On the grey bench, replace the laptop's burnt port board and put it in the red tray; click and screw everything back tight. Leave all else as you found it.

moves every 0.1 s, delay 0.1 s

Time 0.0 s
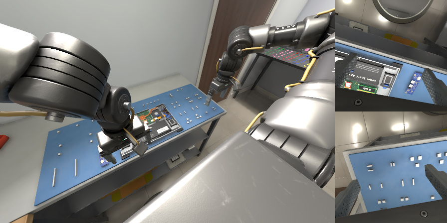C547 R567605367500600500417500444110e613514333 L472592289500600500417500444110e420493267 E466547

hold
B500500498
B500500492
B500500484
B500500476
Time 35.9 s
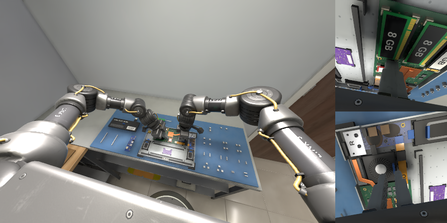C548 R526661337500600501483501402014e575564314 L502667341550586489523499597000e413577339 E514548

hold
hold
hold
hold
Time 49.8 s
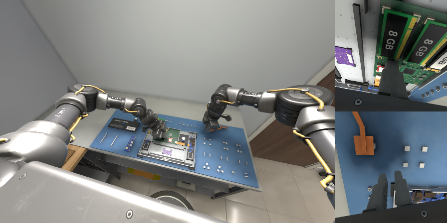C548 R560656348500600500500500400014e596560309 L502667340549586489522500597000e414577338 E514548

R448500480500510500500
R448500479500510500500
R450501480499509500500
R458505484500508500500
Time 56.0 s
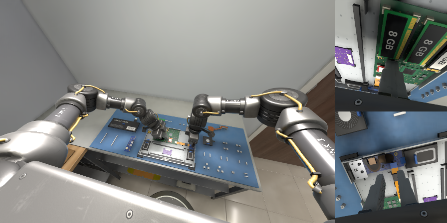C548 R534658330500600500478500402022e585564311 L502667340549586489522500597000e414577338 E514548

R490517499
R497512500
R501506500
hold
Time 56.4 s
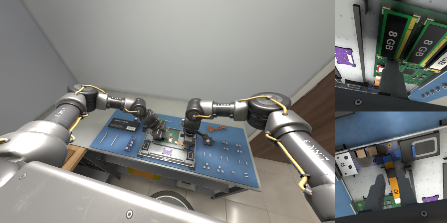C548 R531663329500600500478500402022e582568311 L501667340549586489522500597000e413577338 E514548

hold
R500500500
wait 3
R500503500 L500502500
R500506500 L500504500
R500509500e497503500
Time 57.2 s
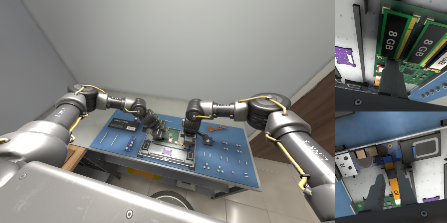C548 R531664330500600500478500402022e582568311 L502667340549586489522500597000e413577338 E514548

R500509500
R500508500
R500505500
R500502501
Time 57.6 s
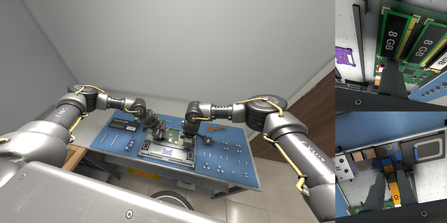C548 R531667330500600500478500402022e581570311 L502667340549586489522500597000e413577338 E514548

hold
hold
R500500500500500500478
hold
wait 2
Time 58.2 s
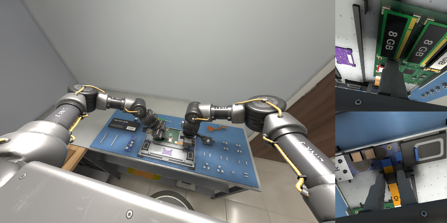C548 R531668330500600500478500402022e581571311 L502667340549586489522500597000e413577338 E514548

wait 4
R500499500 L500506500
R500497500 L500508500
R500495500 L500509500
R500494500 L500511500
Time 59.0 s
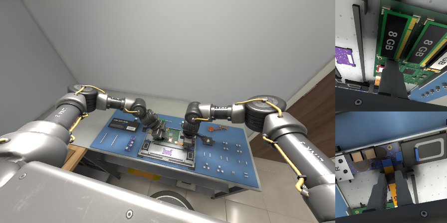C548 R531668330500600500478500402015e581571311 L502667340550586489522500597000e413577338 E514548

hold
hold
hold
hold
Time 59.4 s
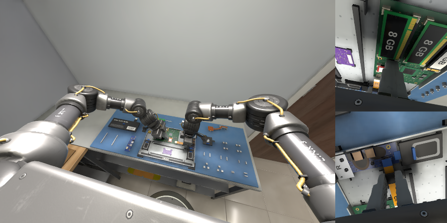C548 R531666330500600500478500402015e582570312 L502667341550586489522499597000e413578338 E514548

hold
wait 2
R501501503
hold
R501502503
